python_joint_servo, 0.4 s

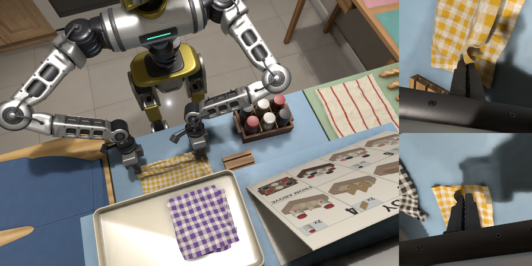R joints 84 54 -125 126 -147 60 4, 382 -212 871, 42 0 -91, -91 0 -42, 2. L joints 73 22 -110 112 38 -72 16, 395 24 869, 43 -9 -90, -90 -5 -42, 3. Torso joints 485. Base. Camera 713 -22 1849, -38 7 -92, 28 96 -4
right.servo_j([1.463, 0.944, -2.177, 2.191, -2.571, 1.044, 0.074])
right.gripper.move(0.002)
left.servo_j([1.282, 0.380, -1.921, 1.949, 0.660, -1.257, 0.287])
left.gripper.move(0.003)
torso.move(0.485)
base.move(0.000, 0.000, 0.000)

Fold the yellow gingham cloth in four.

right.servo_j([1.362, 0.944, -2.146, 2.174, -2.653, 1.054, 0.096])
right.gripper.move(0.000)
left.servo_j([1.257, 0.363, -1.964, 1.940, 0.615, -1.251, 0.328])
left.gripper.move(0.000)
torso.move(0.483)
